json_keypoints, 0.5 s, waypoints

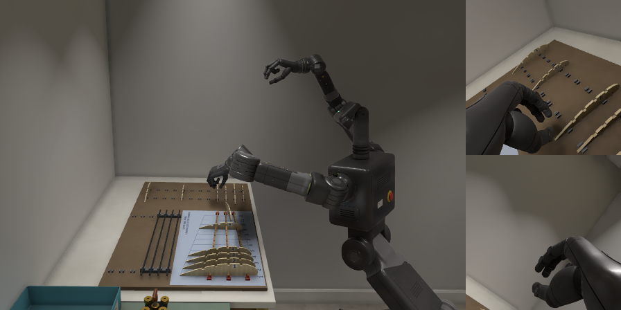R 477 45 597, 46 54 -71, 46 54 71, 14, tips 15 32 125, 23 62 125, 7 61 125, -10 40 66, -22 40 59. L 632 189 98, 17 -16 -97, -87 -49 -7, 14, tips 15 -33 124, 24 -61 126, 6 -62 125, -10 -40 66, -22 -39 60. Base. Camera -537 1525 820, 60 -74 -31, -77 -64 4
{"right": {"points": [422.1, -19.4, 682.0, 469.4, 35.6, 584.9, 485.1, 54.2, 609.1], "thumb": [14.7, 31.9, 124.6], "index": [23.3, 61.6, 125.2], "middle": [6.7, 60.9, 125.1], "ring": [-9.8, 40.5, 65.7], "little": [-21.5, 39.6, 59.1]}, "left": {"points": [612.0, 208.2, 215.2, 617.2, 181.0, 97.2, 646.7, 197.6, 99.5], "thumb": [15.3, -32.5, 124.0], "index": [23.7, -61.3, 125.5], "middle": [6.0, -61.6, 125.5], "ring": [-9.7, -39.9, 65.7], "little": [-21.5, -39.2, 59.7]}, "base": [0.0, 0.0, 0.000]}

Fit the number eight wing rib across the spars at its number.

{"right": {"points": [422.0, -20.9, 682.3, 469.3, 34.1, 585.2, 485.0, 52.8, 609.6], "thumb": [14.7, 31.9, 123.9], "index": [23.5, 62.0, 125.4], "middle": [6.7, 61.4, 125.1], "ring": [-9.9, 40.9, 65.1], "little": [-21.3, 39.5, 58.9]}, "left": {"points": [665.5, 140.2, 188.9, 677.5, 114.4, 71.0, 702.8, 137.8, 73.5], "thumb": [15.4, -32.6, 124.1], "middle": [6.0, -61.8, 125.6], "ring": [-9.7, -39.8, 65.7], "little": [-21.4, -39.3, 59.8]}, "base": [0.0, -0.1, 0.000]}
